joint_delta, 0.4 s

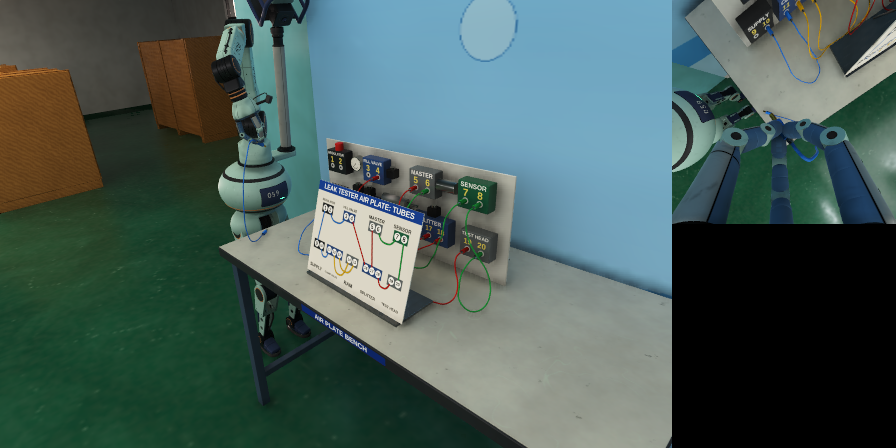R joints 41 4 106 21 69 19, 359 -208 391, 18 22 -96, 39 -91 -13, 5, tips 0 -11 147, 8 2 143, -13 0 144. Torso joints 318. Base. Camera 1667 -1032 738, -68 60 -41, 68 73 -7

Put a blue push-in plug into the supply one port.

R518590558654446472499t500505498i479493483m522495486 B500500500
